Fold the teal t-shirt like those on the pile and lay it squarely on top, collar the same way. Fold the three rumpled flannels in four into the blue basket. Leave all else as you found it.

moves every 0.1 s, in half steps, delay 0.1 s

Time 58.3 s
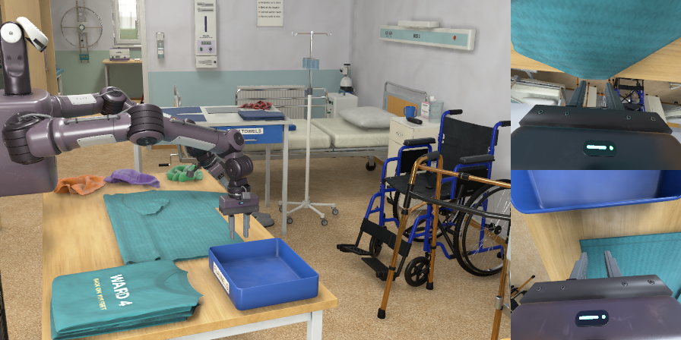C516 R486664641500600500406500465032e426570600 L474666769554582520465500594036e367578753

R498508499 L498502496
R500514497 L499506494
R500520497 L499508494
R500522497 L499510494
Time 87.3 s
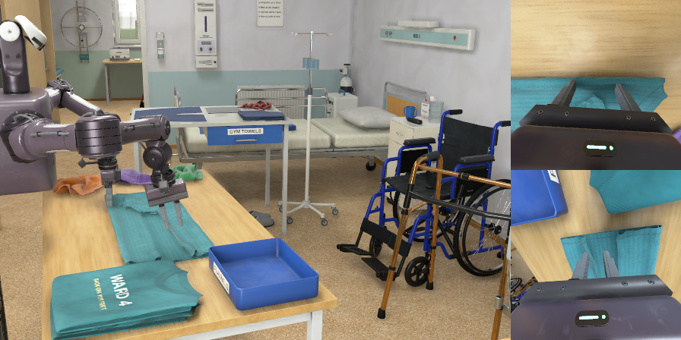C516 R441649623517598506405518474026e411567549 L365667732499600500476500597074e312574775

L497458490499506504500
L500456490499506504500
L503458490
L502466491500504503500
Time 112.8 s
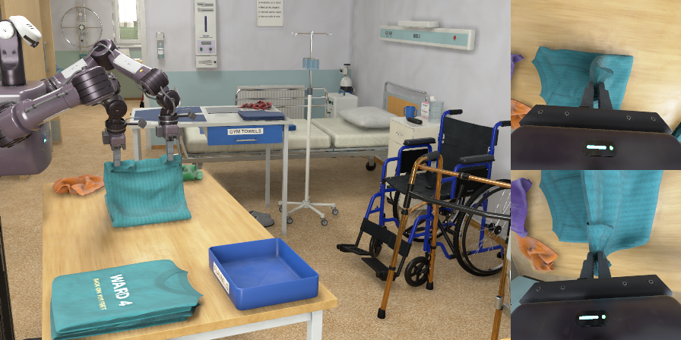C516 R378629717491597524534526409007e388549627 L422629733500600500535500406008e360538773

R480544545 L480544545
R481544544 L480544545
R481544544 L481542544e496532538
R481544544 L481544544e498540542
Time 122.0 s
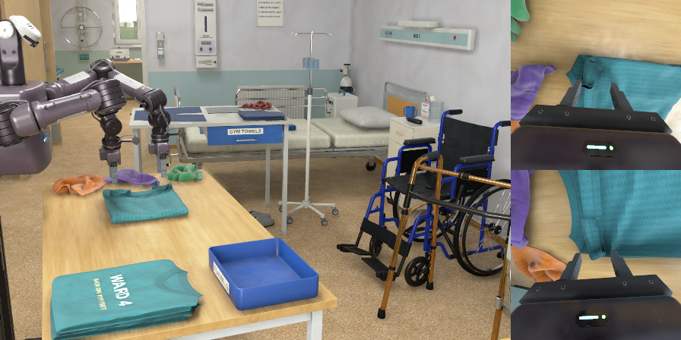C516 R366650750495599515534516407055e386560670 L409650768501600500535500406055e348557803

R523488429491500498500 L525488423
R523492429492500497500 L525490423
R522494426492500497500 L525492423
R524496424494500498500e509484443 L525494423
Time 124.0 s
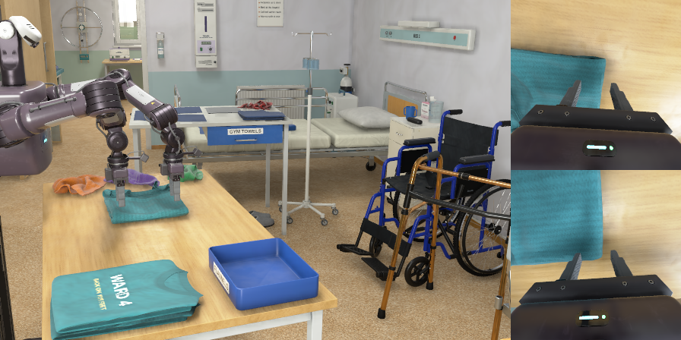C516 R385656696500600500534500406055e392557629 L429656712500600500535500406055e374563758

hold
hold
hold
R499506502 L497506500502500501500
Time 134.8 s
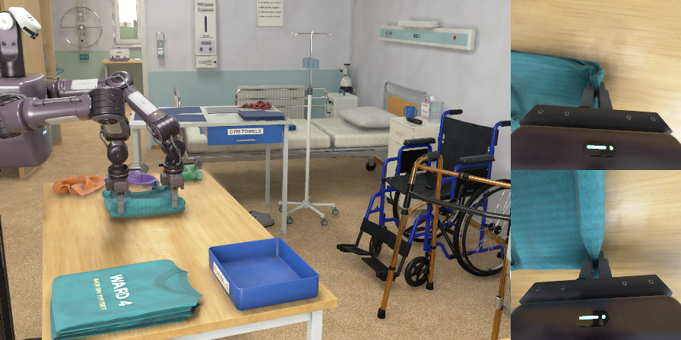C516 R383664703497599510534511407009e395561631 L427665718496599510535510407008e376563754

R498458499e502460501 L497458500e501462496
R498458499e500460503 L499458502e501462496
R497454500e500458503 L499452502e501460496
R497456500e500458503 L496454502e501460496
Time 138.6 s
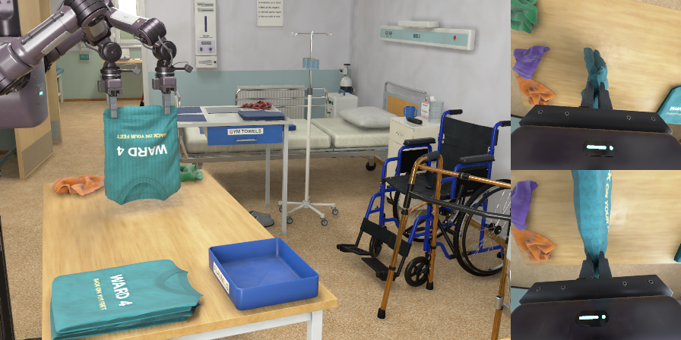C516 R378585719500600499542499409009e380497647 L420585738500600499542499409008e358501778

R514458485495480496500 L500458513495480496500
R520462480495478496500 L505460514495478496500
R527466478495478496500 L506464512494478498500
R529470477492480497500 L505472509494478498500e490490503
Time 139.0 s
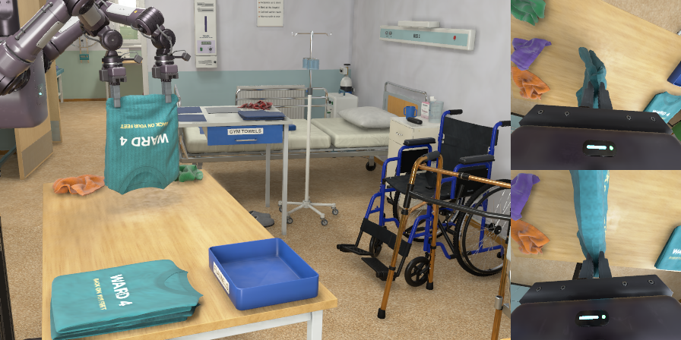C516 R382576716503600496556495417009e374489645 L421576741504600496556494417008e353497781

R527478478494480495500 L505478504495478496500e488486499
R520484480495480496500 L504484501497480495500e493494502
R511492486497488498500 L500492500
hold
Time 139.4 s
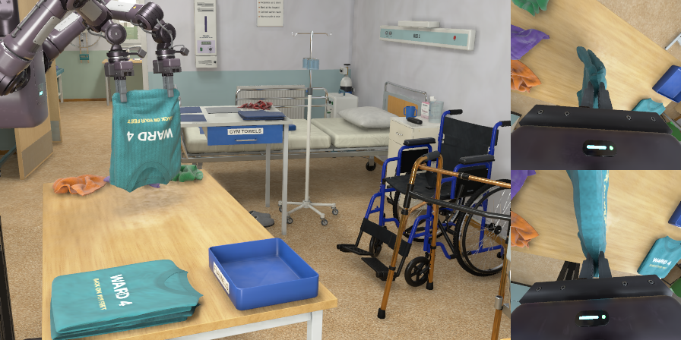C516 R388572712506599492567490426009e370485644 L422572743507600493567490427008e350495782

hold
hold
R497498498 L497498498
hold
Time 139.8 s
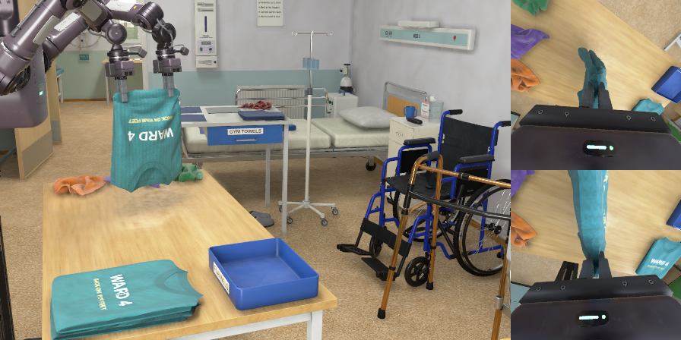C516 R388572712507599492567490427009e369485644 L423572743507600493567490427008e350495782

R495498496 L497496495
R494498495500498500500 L495496493
L495498496500498500500
L497498498
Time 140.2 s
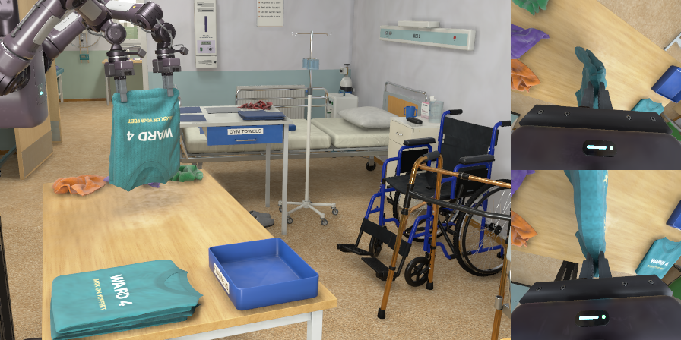C516 R388572712507599492568490427009e369485644 L422572742507600493567490427008e350495782

hold
hold
hold
hold
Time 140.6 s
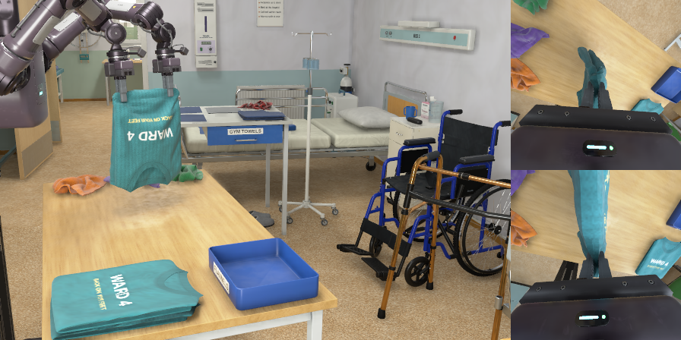C516 R388572712507599492568490427009e369484644 L422572742507600493568490427008e350495782

R509496489500492497500 L500496497498492496500
R521492483497482495500 L502492497497482495500
R527490478497478495500 L504490498497478495500
R530492478498478493500 L504492498497478495500
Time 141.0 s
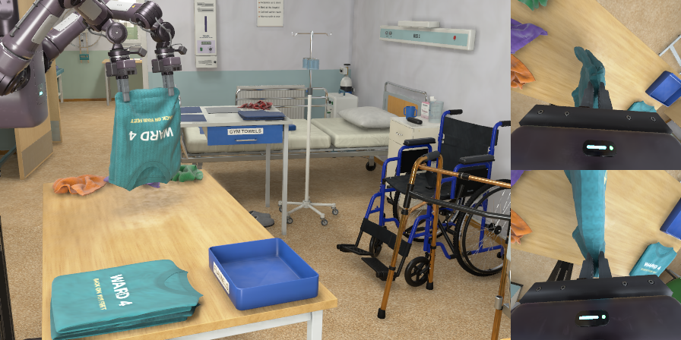C516 R391571709510599491574487434008e368484643 L423571742510599492573487433008e350496784

R534492476498478493500 L504494498497478495500
R534492476497480495500 L505492497497480495500
R536492477495480493500 L505492497498480493500
R537494476496478492500 L504494498498478493500
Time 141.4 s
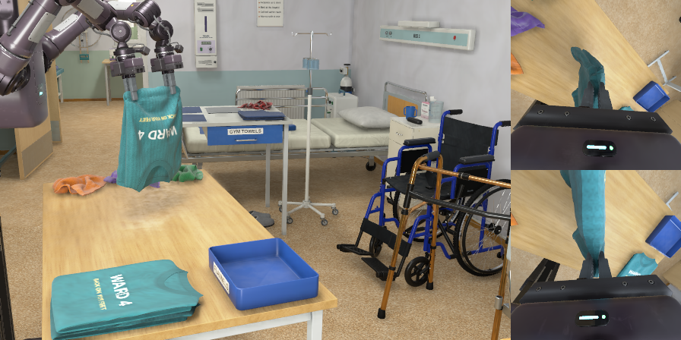C516 R399570705515598491583482446008e367482640 L425570742515598491582482446008e349497786

R537494476497478495500 L504494498495478493500
R536494477497480495500 L505494497495480493500
R536496480498480493500 L505496497497480495500
R535498482498478493500 L504496498497478495500
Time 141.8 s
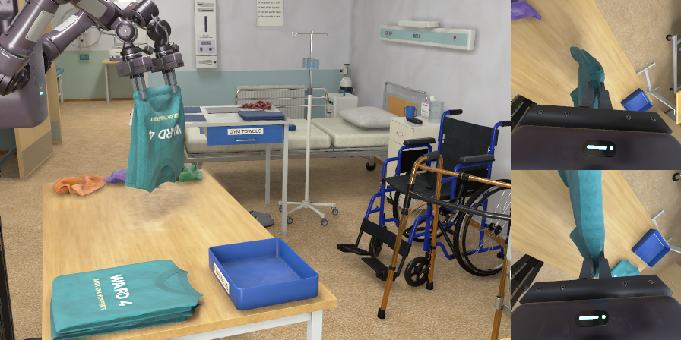C516 R408569700521597491589477461008e366481638 L426569742521597491589477461008e348498789

R536498483497478495500 L504496498498478493500
R537496486498480493500e496498499 L505496497498480493500
R537496486499480492500 L505498497499480492500e503498492
R537498486499480492500 L505498497501480493500
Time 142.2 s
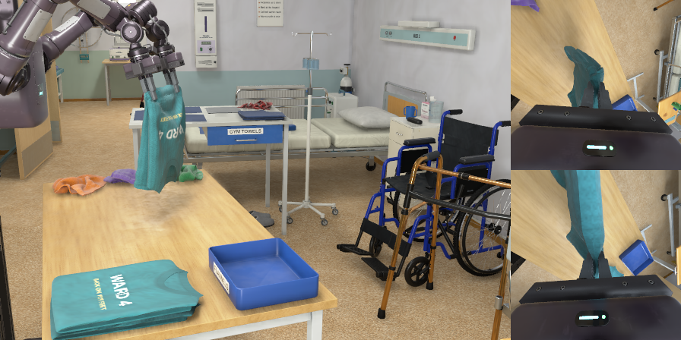C516 R417569697527596493593472476008e365481636 L428569742527596493593472476008e348499790

R538498487499480492500 L505496494501480493500
R540498488499478492500e515512487 L506498492499478492500
R541498489501478493500e525518481 L508498493499478492500
R540498491501480493500e520516485 L508498493501480493500
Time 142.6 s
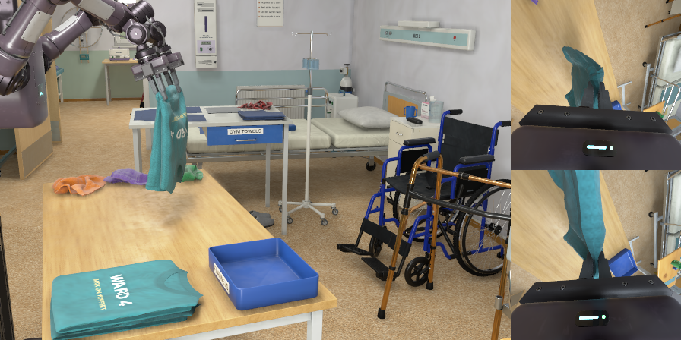C516 R426569695533594497594466492008e366482633 L430569741533594498594466491008e348498789

R540498491499480492500e513512490 L508498493501480493500
R538498494499478492500e517516488 L506498492499480492500
R538498494499480492500e522522484 L506498492499478492500
R538498497501480493500 L505500494501480493500
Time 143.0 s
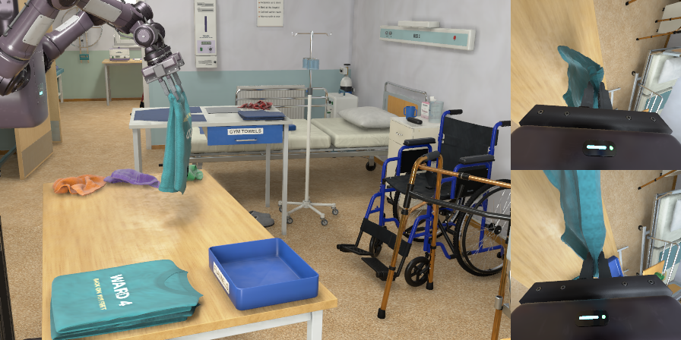C516 R435569693539592503592461506008e369485629 L432568739539592503592461506008e350498787

R531500496501484493500 L505500494499484494500
R522498497499488494500 L502498494499488494500
R508498499500494497500
hold
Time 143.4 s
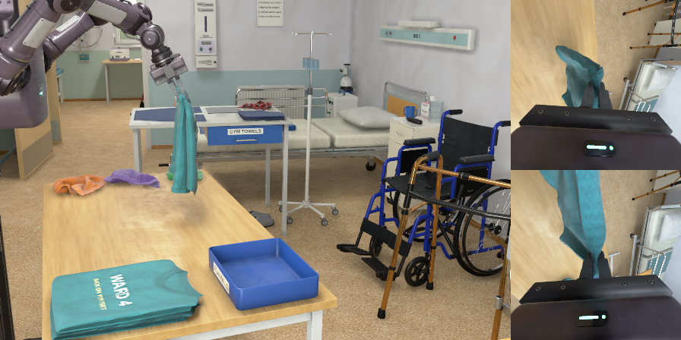C516 R442569692542591507589458516008e371487627 L434569738542591507589458516008e351498784

hold
R497498500 L497498500
hold
L498500499500498500500
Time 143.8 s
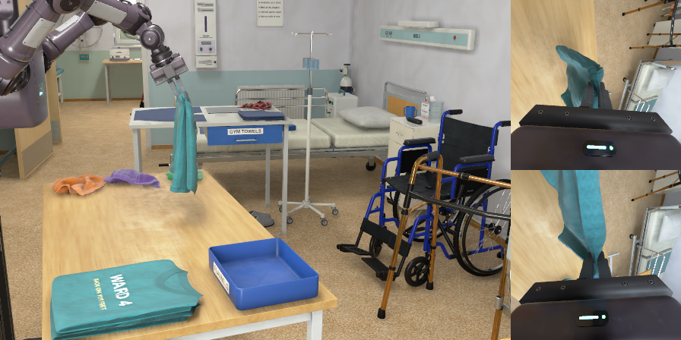C516 R442569693542590507589457516008e371487627 L434569738542590507589457516008e351498784

hold
hold
L496496499500500500500
hold
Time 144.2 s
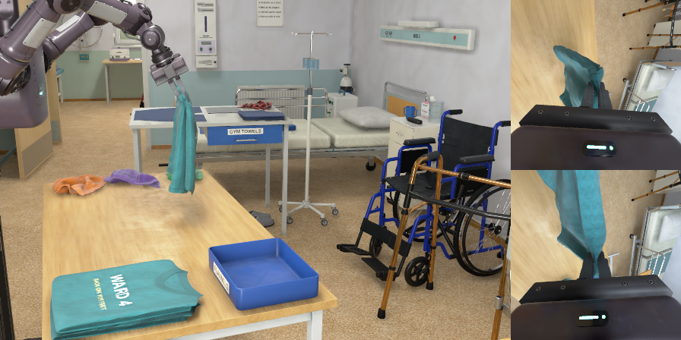C516 R442569693542591507589458516008e371487627 L434569738542591508589458516008e352498784

hold
hold
hold
hold
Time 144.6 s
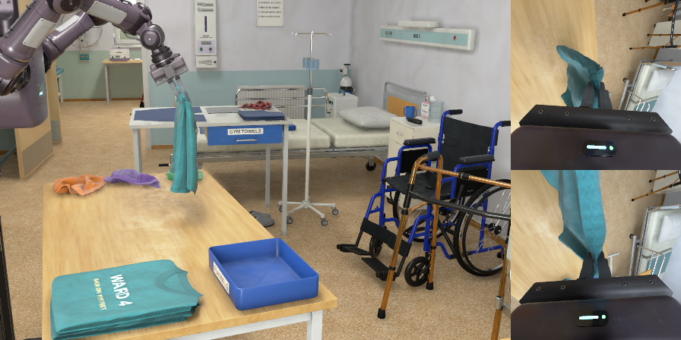C516 R442569693542591507589458516008e371487627 L434569738542591508589458516008e352498784

hold
hold
hold
hold
hold
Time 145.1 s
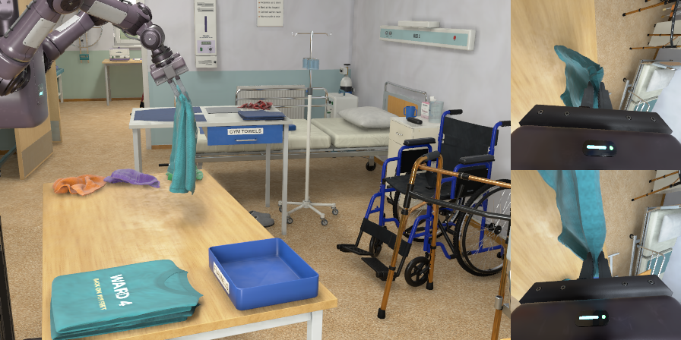C516 R442569693542591507589458516008e371487627 L434569738542591508589458516008e352498784

hold
hold
hold
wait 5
B499498500
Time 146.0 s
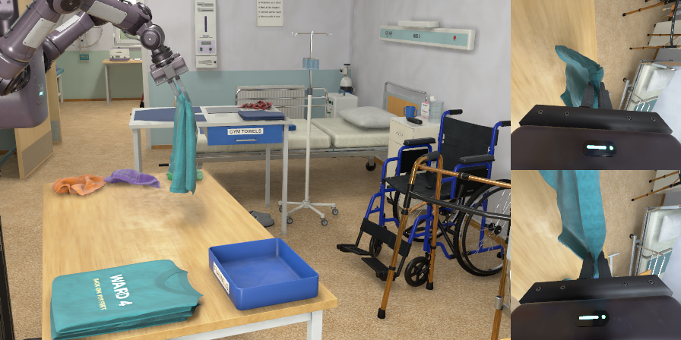C516 R442569693542591507589458516008e371487627 L434569738542591508589458516008e352498784

B498493501
B496487503
B495481504
B494476504
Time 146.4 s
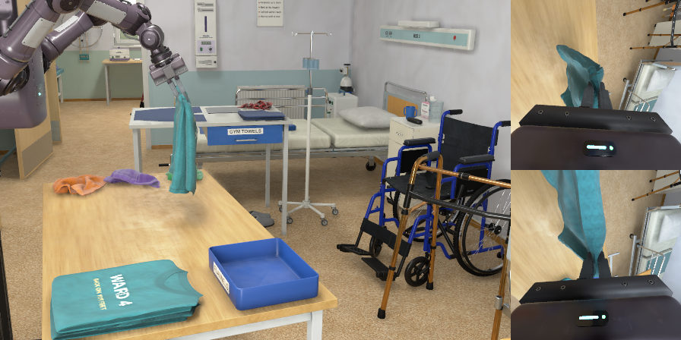C516 R442569691542591507589458517008e371487624 L433569736541591507589458517008e351498781

B492471505
B490467506
R497498498 B489462507
B489458507
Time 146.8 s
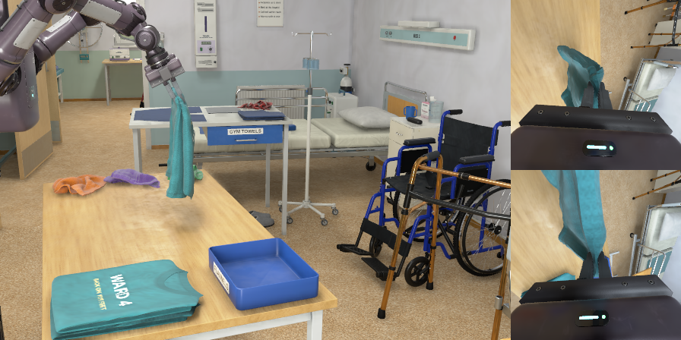C516 R440569678542591508589458518008e371487612 L431569723541591508589458518008e348498769

B487453508
B486450509
B485447510
B485443510
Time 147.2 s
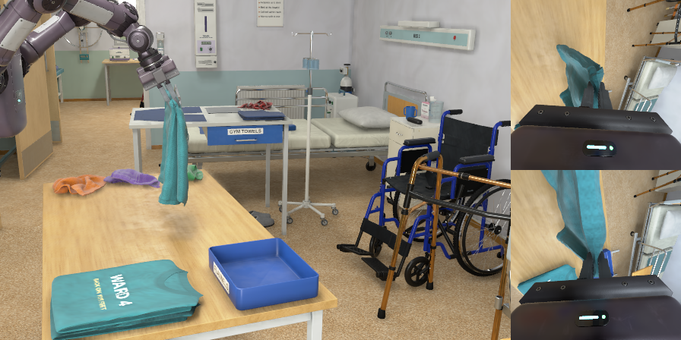C516 R438569661541591509588458521008e371487594 L428569705541591509588458521008e344498750

B484441511
B483439511
B483437511
B483436512
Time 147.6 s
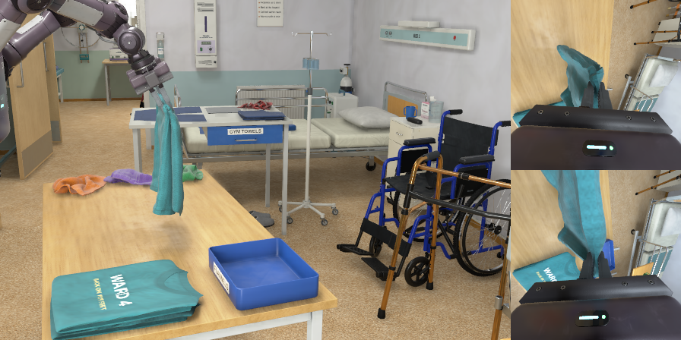C516 R437569638541591510587458523008e372487569 L425569682541591511588458523008e340498725

B482435512
B482435511
B482435511
B483436512
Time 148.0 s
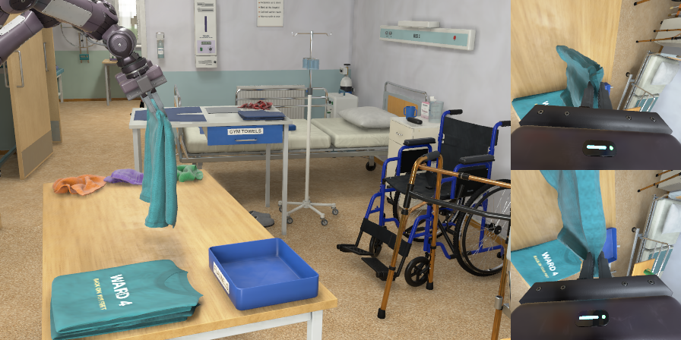C516 R436569613541591512587458527008e373487543 L422569657540591512587458527008e336498696

B483437512
B483438511
B484440511
B485443511
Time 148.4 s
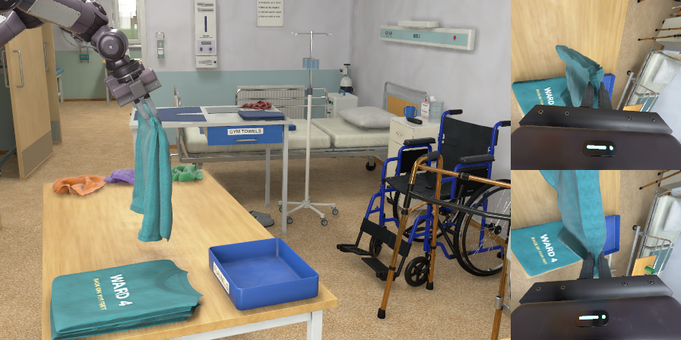C516 R436569589540591513586458530008e376487516 L421569633540591514586458530007e333498669

B485446510
B485450509
B487453508
B488457507
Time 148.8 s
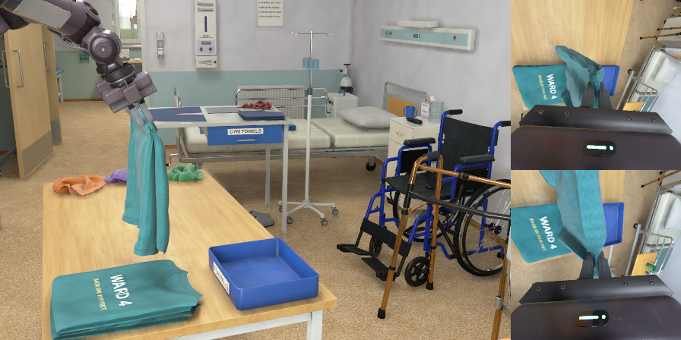C516 R437569569540591515585458532008e379487494 L421569612539591515585458532007e331498645

B489461507
B490465507
B492470506
B493475504
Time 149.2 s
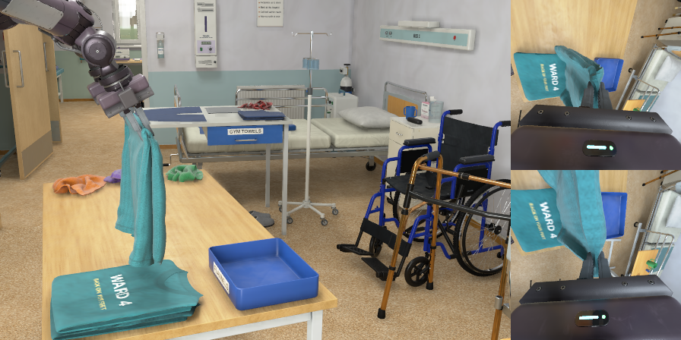C516 R438569555540591516584457534008e382487478 L420569597539591516584458534007e331498628

B495481503
B496486503
B498492502
B499497501
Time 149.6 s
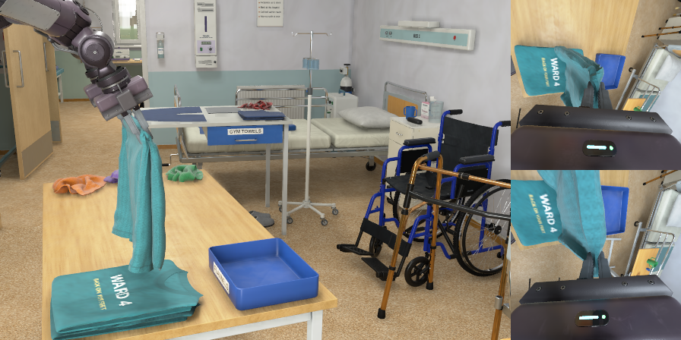C516 R439569548539591516584458535008e383487470 L421569590539591516584458535007e331498619

hold
hold
hold
hold
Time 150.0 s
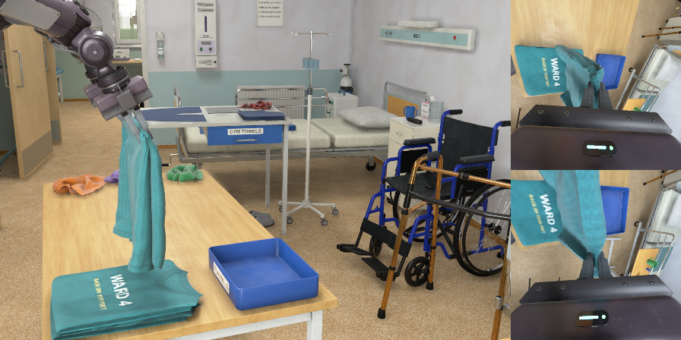C516 R438569549539591516584458535008e383487469 L420569591539591516584458535007e330498618

hold
hold
hold
hold
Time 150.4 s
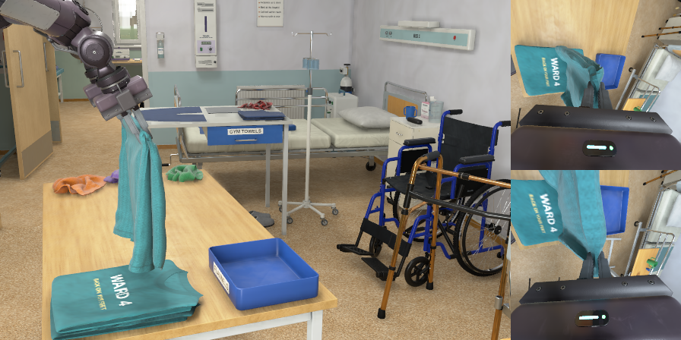C516 R438569548539591516584457535008e383487469 L420569591539591516584458535007e330498618

hold
hold
hold
hold
hold
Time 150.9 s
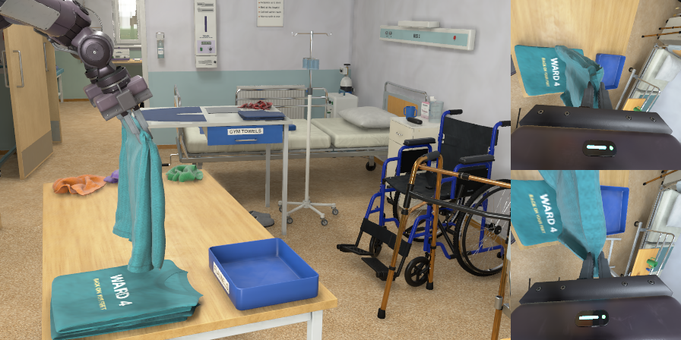C516 R438569548539591516584458535008e383487469 L420569591539591516584458535007e330498618

hold
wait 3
R506498499 L507498501
R516498502501500498500e517516508 L518498504501500498500
R529500505501500496500e523524510 L531500506501502496500
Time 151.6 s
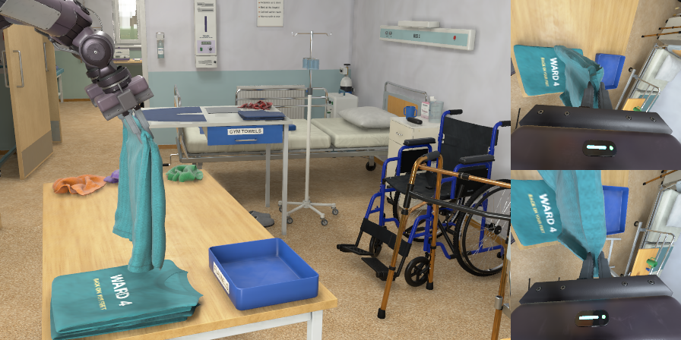C516 R440569548540590516583457535008e384487469 L422568591539591516584458535007e331498618

R539500505501502496500e519522515 L542500508502502494500
R542500505502502494500e514516518 L544502509
R541500506 L542500508501500496500
R538498507502500494500e516520518 L541498509502502494500
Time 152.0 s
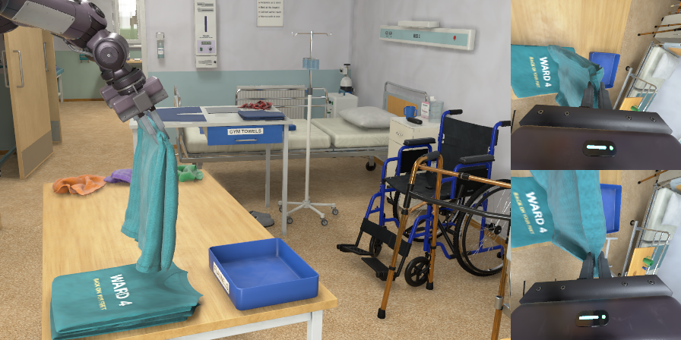C516 R449569550543589517582454533008e387491471 L431569593542589517583455533007e335499615

R538498507502502494500e523528516 L540498511503502492500
R541500506502502494500 L541500509
R541502506502502494500 L543502511502500494500
R541502509503502492500 L544502512503502492500
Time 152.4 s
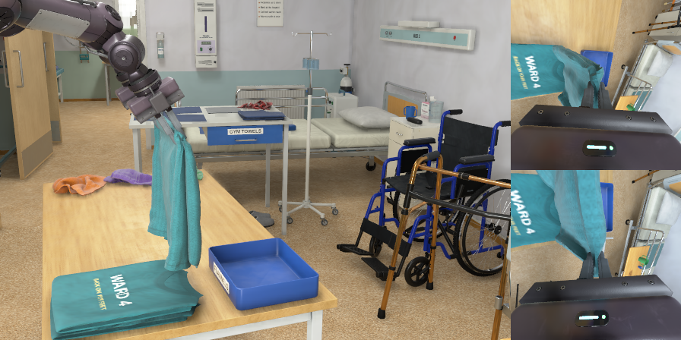C516 R458570552546587517581451532008e391495474 L441569595545587518581451532007e340501611

R540500511503502492500e514526524 L543502513503502492500
R539500512502500494500e519532525 L540502514503502492500
R539502512502500494500e516530528 L539504515502500494500
R540504514502500494500 L539502515501500493500
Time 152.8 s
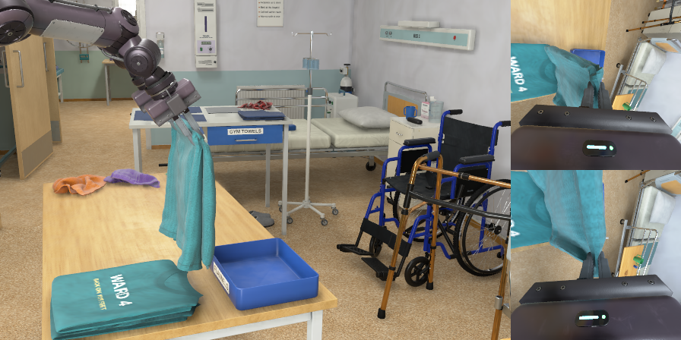C516 R468570555550585518579447530008e393500477 L452571598550585519579447529007e344505608

R539506515502500494500 L539506515502500494500
R537508514502500494500 L538506517502500494500
R536510513502500494500 L535510514502500494500
R530508511502500494500e513536525 L529508512502500494500
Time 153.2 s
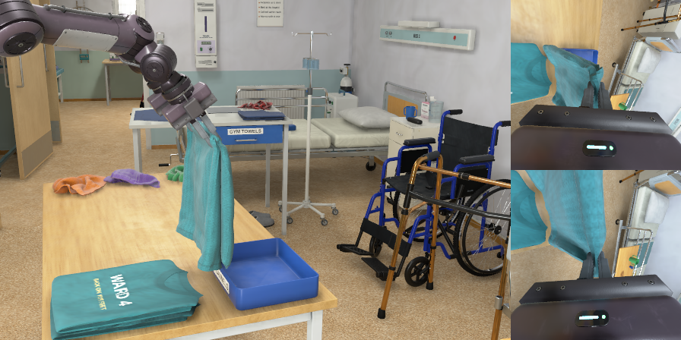C516 R477573558553583520577444529008e395504483 L461572602553583520577444529007e349509603

R519504508502500494500e512532520 L517506508502500494500
R508502499e507520513 L506502502
hold
hold
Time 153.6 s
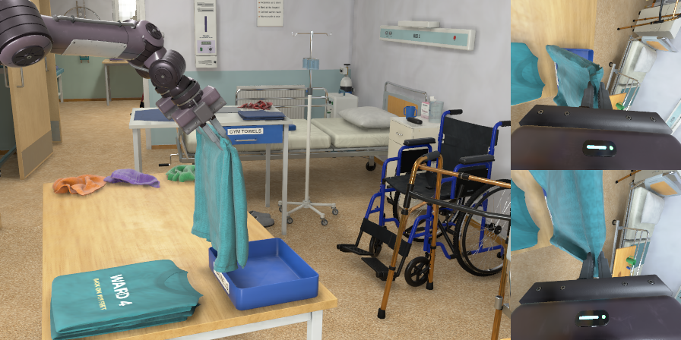C516 R482574560555581520576441528008e397509486 L465574604555581520576441528007e352512601

hold
hold
hold
R497500500 L496500502
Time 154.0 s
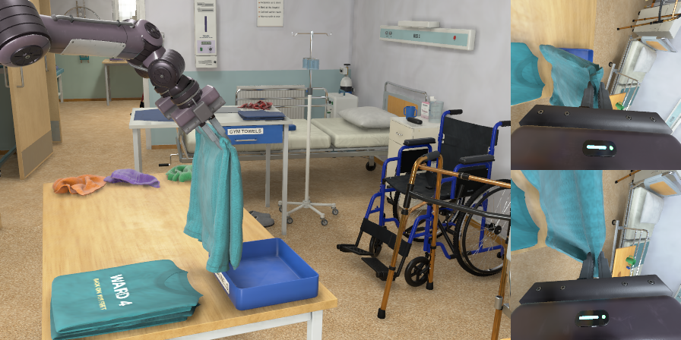C516 R481574560555581520576441528008e397509485 L465574604555581520576441528007e352512601

R497500500 L498500503
R497498500
L494498501
hold
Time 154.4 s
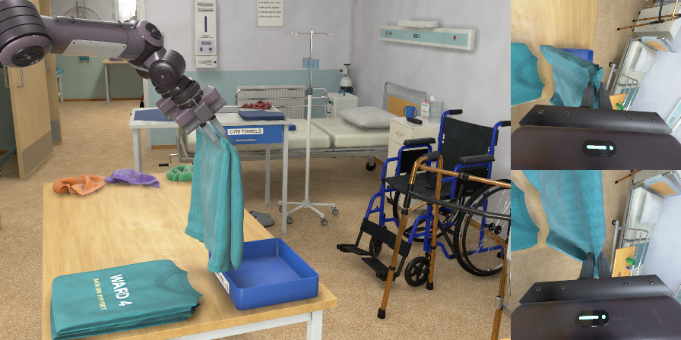C516 R482574560555581520576441528008e397509486 L465574604555581520576441528007e352512601

hold
hold
hold
R495506496 L494506498
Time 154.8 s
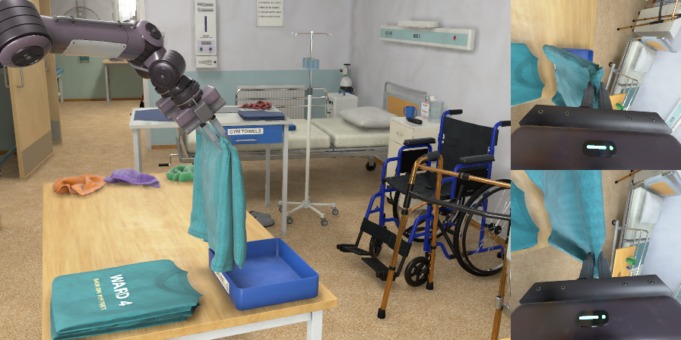C516 R482574560555581520576441528008e397509486 L465574604555581520576441528007e352512602

R492514497 L491514498
R488520496 L487520497
R487526495 L485526496
R482528494 L481528495
